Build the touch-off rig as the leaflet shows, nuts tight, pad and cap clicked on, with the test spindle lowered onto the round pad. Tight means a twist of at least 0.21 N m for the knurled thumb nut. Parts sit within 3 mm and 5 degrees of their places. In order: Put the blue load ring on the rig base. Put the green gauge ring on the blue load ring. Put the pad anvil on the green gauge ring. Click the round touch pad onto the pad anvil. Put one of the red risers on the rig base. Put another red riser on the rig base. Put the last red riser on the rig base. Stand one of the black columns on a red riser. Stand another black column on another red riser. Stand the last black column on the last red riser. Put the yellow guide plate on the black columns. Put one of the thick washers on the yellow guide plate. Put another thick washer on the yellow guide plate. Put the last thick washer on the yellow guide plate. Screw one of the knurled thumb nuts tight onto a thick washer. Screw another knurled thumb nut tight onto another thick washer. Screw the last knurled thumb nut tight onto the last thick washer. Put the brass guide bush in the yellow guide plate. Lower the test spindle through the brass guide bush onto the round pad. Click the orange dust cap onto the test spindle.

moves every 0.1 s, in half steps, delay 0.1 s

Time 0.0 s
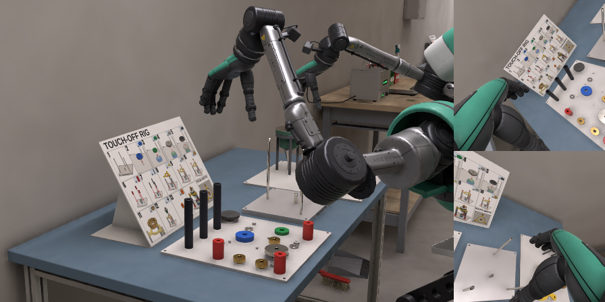C514 R558566665500600500436500577096t515488623i521606624m504606625r487607622l472604602e652551663 L507554557499600500563501422096t515512623i521394624m504394625r487393622l472396602e547568487

hold
B502496504
B506487514
B511474528
B517463542
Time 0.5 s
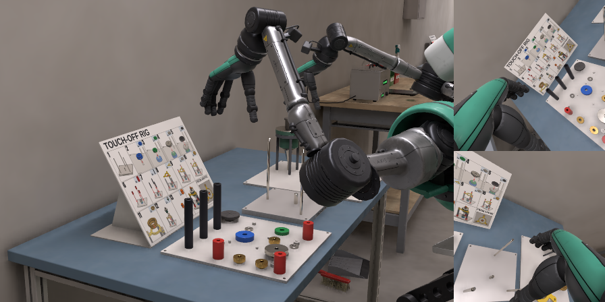C514 R557566664500600501435500576096t515488623i521606624m504606625r487607622l472604602e651551665 L508554555500600501564501424096t515512623i521394624m504394625r487393622l472396602e550568487

B522453553
B525446560
B527443564
B528443564
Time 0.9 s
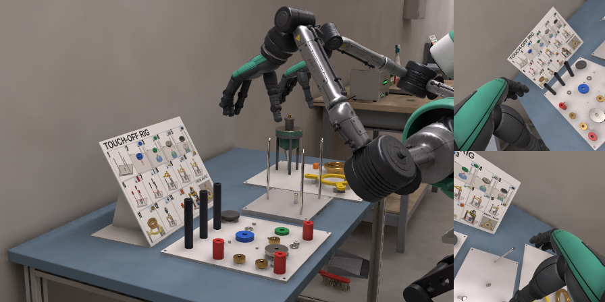C514 R551566669500600500423500564096t515488623i521606624m504606625r487607622l472604602e644551682 L520554554499600500576501435096t515512623i521394624m504394625r487393622l472396602e569568491

B526446561
B522452554
B518462543
B512473530
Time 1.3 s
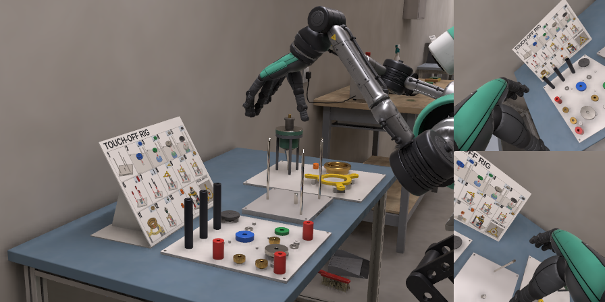C514 R543566673500600500414500550096t515488623i521606624m504606625r487607622l472604602e633551701 L532554554499600500586501449096t515512623i521394624m504394625r487393622l472396602e592568500

B506486516
hold
hold
hold
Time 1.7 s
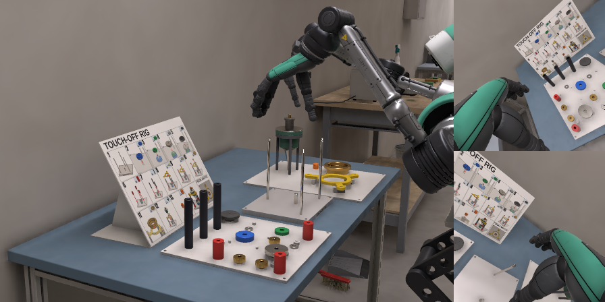C514 R541566672500600500412500547096t515488623i521606624m504606625r487607622l472604602e628551706 L535554553499600500588501452096t515512623i521394624m504394625r487393622l472396602e599568504

hold
hold
hold
hold
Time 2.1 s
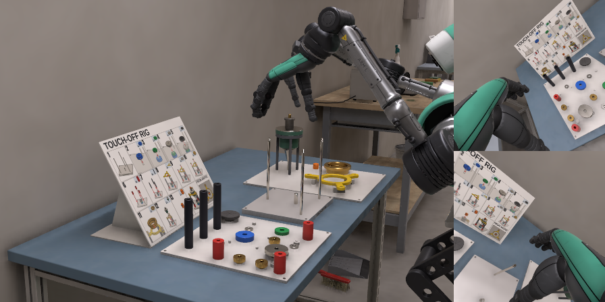C514 R541566673500600500412500547096t515488623i521606624m504606625r487607622l472604602e628551706 L535554553499600500588501452096t515512623i521394624m504394625r487393622l472396602e599568504

L500500497
hold
hold
hold
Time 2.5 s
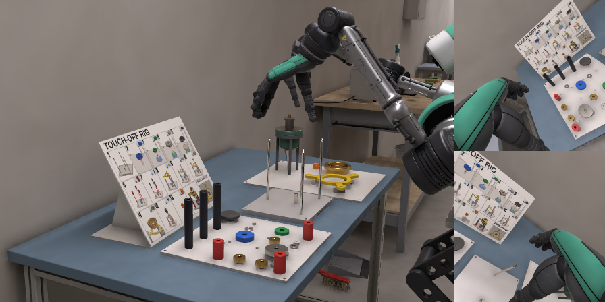C514 R541566672500600500412500547096t515488623i521606624m504606625r487607622l472604602e628551706 L535554553499600500588501452096t515512623i521394624m504394625r487393622l472396602e599568504

Lr500504501
Li501500500m501500500r500524499l501512505
Li502500500m502500500r501558481l504543504
Li502500500r502559455l507563480
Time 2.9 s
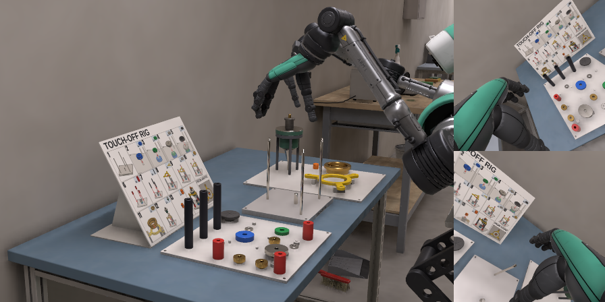C514 R541566672500600500412500547096t515488623i521606624m504606625r487607622l472604602e628551706 L535554553499600500588501452096t515512623i522395624m504394625r487410622l473403606e599568504

Lr503537450l506549456
Lr502511468l503522458
Ll500502477
Ll500499494
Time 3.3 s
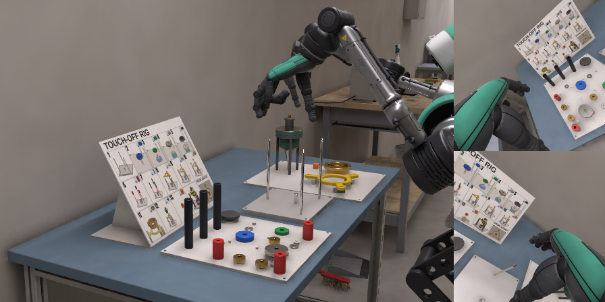C514 R541566672500600500412500547096t515488623i521606624m504606625r487607622l472604602e628551706 L535554553499600500588501452096t515512623i523394624m506394625r490460572l479462568e599568504

Lr500499496l500499496
L500500500r500499496
L499502499
L499504499501498499500
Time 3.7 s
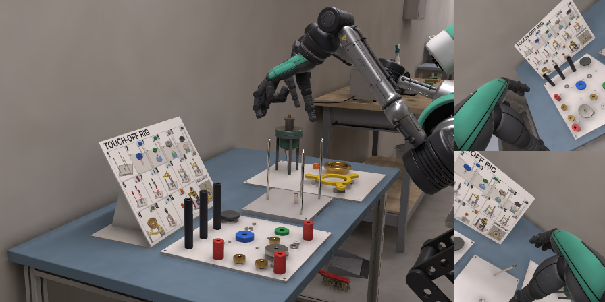C514 R541566672500600500412500547096t515488623i521606624m504606625r487607622l472604602e628551706 L535554553499600500588501452096t515512623i523394624m506394625r490460567l478461560e599568504

L496506498
L493508498504498499500
L492510497504498499500
Re501500499 L492514497504496499500e499512501
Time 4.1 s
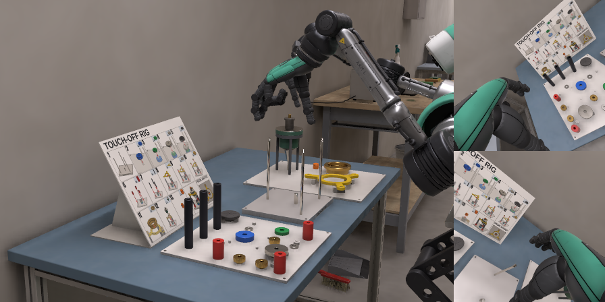C514 R541566672500600500412500547096t515488623i521606624m504606625r487607622l472604602e628551706 L534556553500600502589501453096t515512623i523394624m506394625r490460567l478461560e599568503

L490516498504496499500
L487518501506496497500
L487520504504498496500
L486524505506498497500
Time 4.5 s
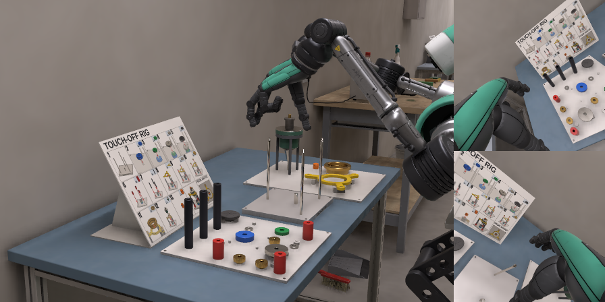C514 R541566672500600500412500547096t515488623i521606624m504606625r487607622l472604602e628551706 L531559553502600505590500456096t515512623i523394624m506394625r490460566l478461560e599571503

L486524508507498496500
L483526511507498496500
L481526518507500496500
L480528522507500496500
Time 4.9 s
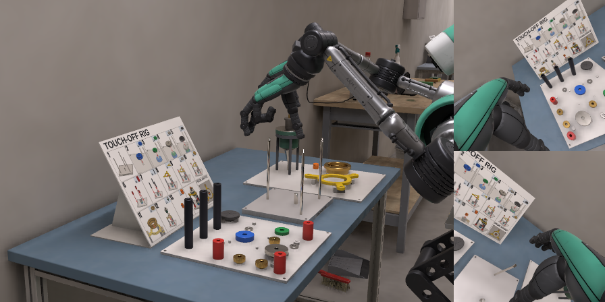C514 R541566672500600500412500547096t515488623i521606624m504606625r487607622l472604602e628551706 L529564554505599509590500457096t515512623i523394624m506394625r490460566l478461560e600572503

L479528528507502496500
L481528532507502496500
L482526539506504497500
L482524545506504497500
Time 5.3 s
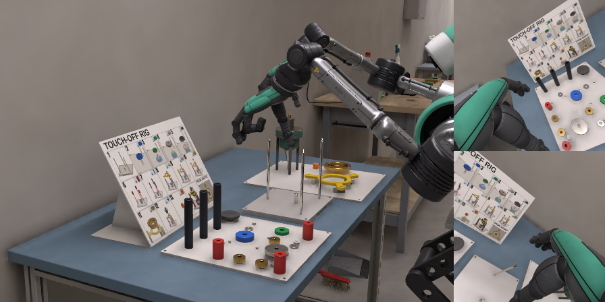C514 R541566672500600500412500547096t515488623i521606624m504606625r487607622l472604602e628551706 L524570561509599515590499455096t515512623i523394624m506394625r490460566l478461560e599571504

L483522549504506499500
L483518552504506499500e484484509
L484516556503506500500e481478512
L487512559501508501500e480472514
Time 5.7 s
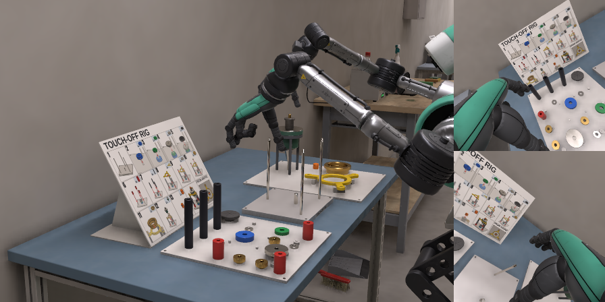C514 R541566672500600500412500547096t515488623i521606624m504606625r487607622l472604602e628551706 L520575572511598517587498451096t515512623i523394624m506394625r490460566l478461560e595568506

L488510560499508501500
L490508559499508501500
L491506558497508503500
L493500556496508504500e482462522
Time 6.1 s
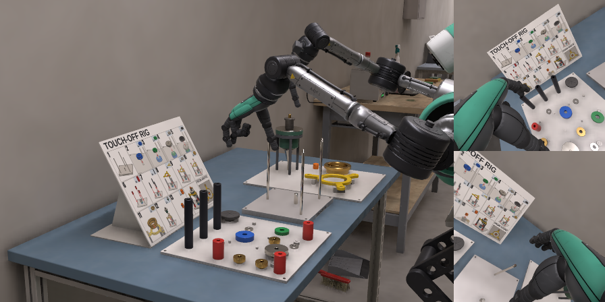C514 R541566672500600500412500547096t515488623i521606624m504606625r487607622l472604602e628550706 L518577584512598515584499446096t515512623i523394624m506394625r490460566l478461560e590562509

Re496508498 L494500552494506505500
L496494548496506507500
L497500544494506505500
L496494539494504505500
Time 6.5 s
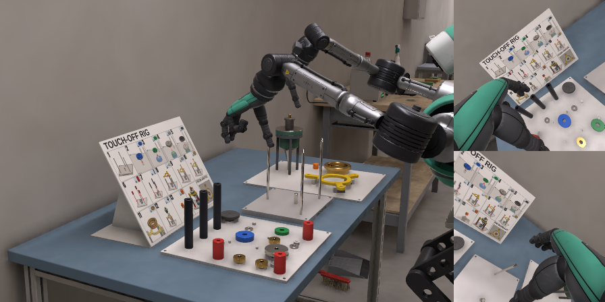C514 R541567672500600500412500547096t515488623i521606624m504606625r487607622l472604602e628551706 L517577595509599511582499442096t515512623i523394624m506394625r490460566l478461560e586556514

L498496535493504507500
L498496530493504507500
L499496525494502505500
L498496521494502505500
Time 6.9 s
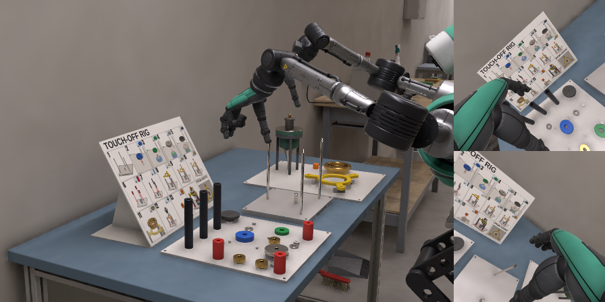C514 R541566672500600500412500547096t515488623i521606624m504606625r487607622l472604602e628551706 L516577602505600505580499440096t515512623i523394624m506394625r490460566l478461560e583551519

L497494517494502505500
L497494514496502504500
L498496510496500504500
L498498507
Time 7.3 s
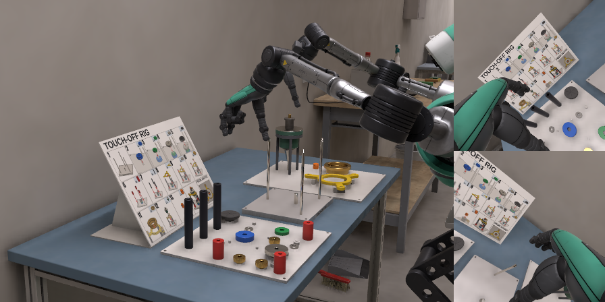C514 R541566672500600500412500547096t515488623i521606624m504606625r487607622l472604602e628551706 L515576605502600502579500439096t515512623i523394624m506394625r490460566l478461560e581549521

L500498503497500503500
L501498501
L501498501
hold
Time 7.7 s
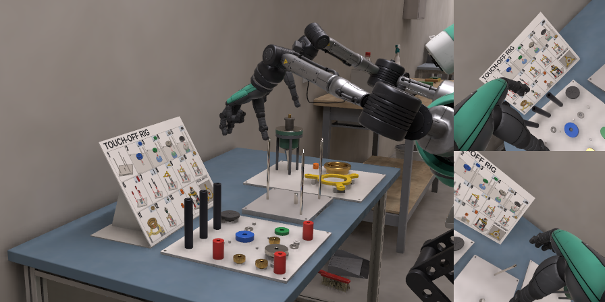C514 R541566672500600500412500547096t515488623i521606624m504606625r487607622l472604602e628551706 L515576606500600500579500439096t515512623i523394624m506394625r490460566l478461560e581548522

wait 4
L500496497
hold
hold
hold
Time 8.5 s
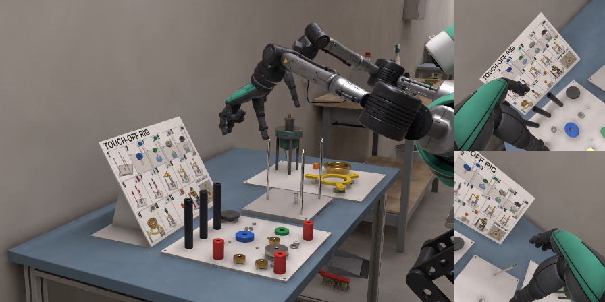C514 R541566672500600500412500547096t515488623i521606624m504606625r487607622l472604602e628551706 L515575605500600500579500439096t515512623i523394624m506394625r490460566l478461560e581548522

hold
L500500497
L497500491500498500500
L495498483499496501500
L492498474499494501500e510496490
L491500467499492501500e513496488
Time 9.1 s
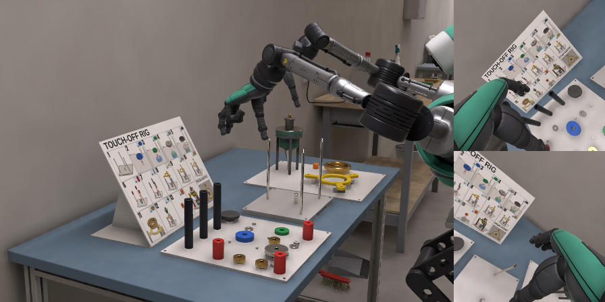C514 R541566672500600500412500547096t515488623i521606624m504606625r487607622l472604602e628551706 L514575603499600499580500441096t515512623i523394624m506394625r490460566l478461560e581548522

L490500460497490503500e516498485
L490502454497490503500e518504481
L489502447499488501500e520504478
L489506442499488501500e520506478
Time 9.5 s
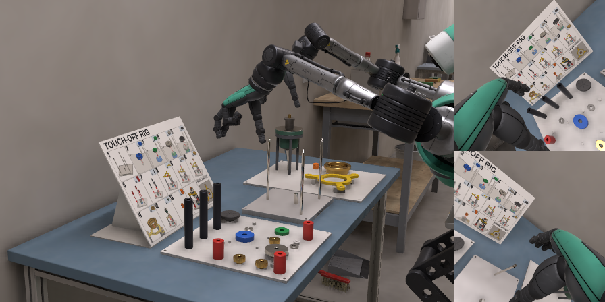C514 R541566672500600500412500547096t515488623i521606624m504606625r487607622l472604602e628551706 L512575596498600498584501446096t515512623i523394624m506394625r490460566l478461560e584548518

L489510439499486501500e525506477
L490512440501486501500e522514477
L493516440501486501500e523518475
L495522442501488499500e522520477
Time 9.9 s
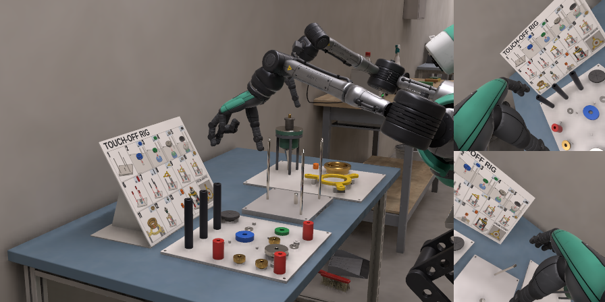C514 R541566672500600500412500547096t515488623i521606624m504606625r487607622l472604602e628551706 L510577583498600499589502454096t515512623i523394624m506394625r490460566l478461560e589550513

L497528448503488497500e519524479
L497532456503490497500e518528481
L500536467504492496500e515532483
L501540477504494496500e506538489
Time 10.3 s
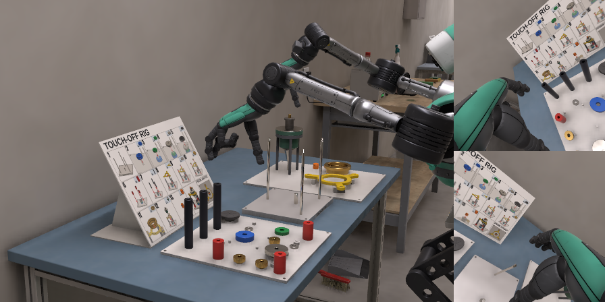C514 R541566672500600500412500547096t515488623i521606624m504606625r487607622l472604602e628551706 L509583573499600501592502462096t515512623i523394624m506394625r490460566l478461560e593556508

L503542489504496496500e503540492
L504542502504500496500
Re499500501 L505542514506502495500e497534500
L505542526506504495500
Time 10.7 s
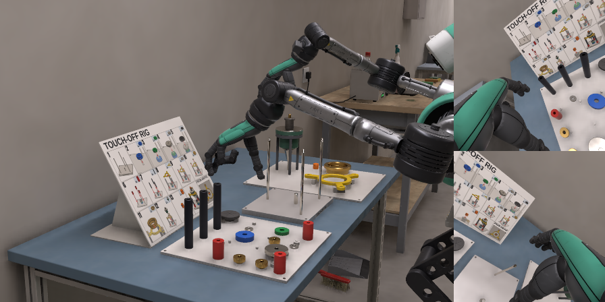C514 R541566672500600500412500547096t515488623i521606624m504606625r487607622l472604602e628551706 L509591570502600505593500464096t515512623i523394624m506394625r490460566l478461560e594564507

L505536537504506499500e486536508
L506532547503510497500e481522509
L507526551501512499500e480514514
L508522558500512500500e477516516
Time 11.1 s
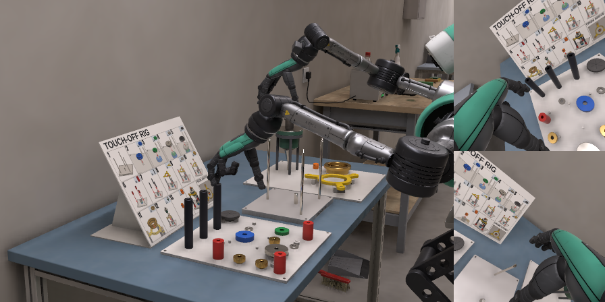C514 R541566672500600500412500547096t515488623i521606624m504606625r487607622l472604602e628551706 L510600578505600508591499459096t515512623i523394624m506394625r490460566l478461560e592571508

L510520560500514500500e475518520
L510514557499514501500e477510519
L510510554497512503500e477502519
L510506551496512504500e478500518
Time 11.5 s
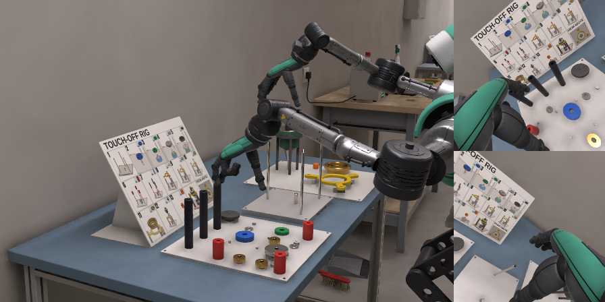C514 R541566672500600500412500547096t515488623i521606624m504606625r487607622l472604602e628551706 L512604590505600507587499451096t515512623i523394624m506394625r490460566l478461560e586574512

L508502547496512504500e478502521
L509502541496512504500e483496516
L509500536496510504500e484494515
L508498531496508504500e485494514
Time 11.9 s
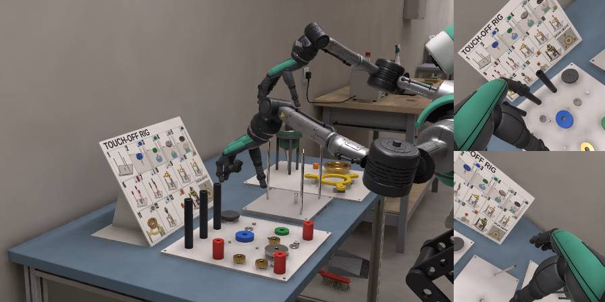C514 R541566672500600500412500547096t515488623i521606624m504606625r487607622l472604602e628551706 L514604598503600503583499444096t515512623i523394624m506394625r490460566l478461560e582574516

L505498526497506503500e490494510
L504498519497504503500e493494507
L504498513499504501500e496496504
L503500509499502501500
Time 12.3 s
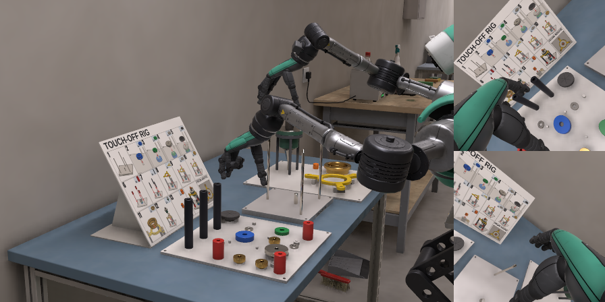C514 R541566672500600500412500547096t515488623i521606624m504606625r487607622l472604602e628551706 L515604604500600500580500440096t515512623i523394624m506394625r490460566l478461560e579573519

L501498504
hold
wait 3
L500500500
L501502501
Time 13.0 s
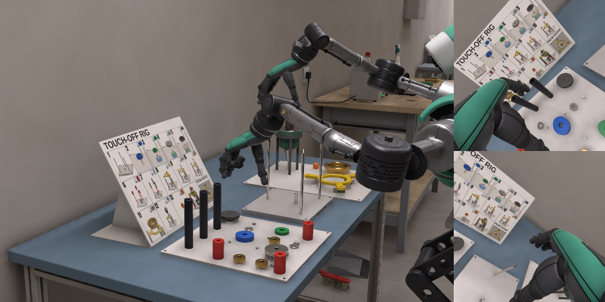C514 R541566672500600500412500547096t515488623i521606624m504606625r487607622l472604602e628551706 L515604605500600500580500440096t515512623i523394624m506394625r490460566l478461560e579572520

hold
hold
hold
R518512516500506500500 L500522500500502500500t500496501i500507501m500504500
R534528534500510500500 L500546500t500491501i500513501m500509500
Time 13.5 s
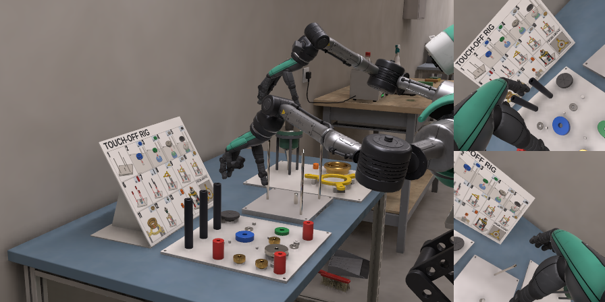C514 R541566672500600500412500547096t515488623i521606624m504606625r487607622l472604602e628551706 L515605605500600500580500440096t515512623i523394624m506394625r490460566l478461560e579573520

R552544553500516500500 L501572499t500489501i501514501m500512500
R562552563500520500500 L503584500499500501500t500487500i501512500m500512500
R566558567499520499500 L503584500t500488500i500510500m500512500
R567558566500520497500 L501572501t500489500i500504500m500511500
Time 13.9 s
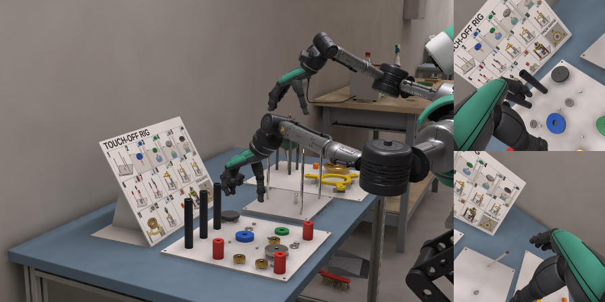C514 R551574682499600500417499556096t515488623i521606624m504606625r487607622l472604602e635556717 L515618605500600499579500439077t515500624i524410626m506406625r490460566l478461560e580575519

R569558567500522497500 L500552500501500501500i500503500m500505500
R567558569499522499500 L501532499t500498500i500501500m501500500
R567558569499522499500 L501514499t500491500i500506500m500503500r500500498l500500499
R569558567501522499500 Lt500499500i500501500m500502500r500500499l501500500
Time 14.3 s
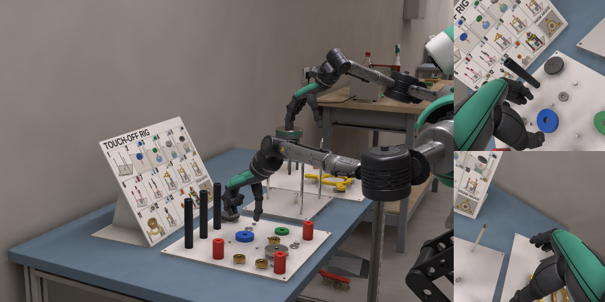C514 R565587696499600500427500568096t515488623i521606624m504606625r487607622l472604602e649563729 L515629605499600500579500439059t515490624i524416626m506415625r490460566l478461560e580577518

R567558566501522499500 Lt500492500i500504500m500505500r500500499l501500499
R567558566500520497500 Lt500504500i500498500m501500500r500500501l500500501
R566558567500520497500
R566558567500520497500 Lm500499500
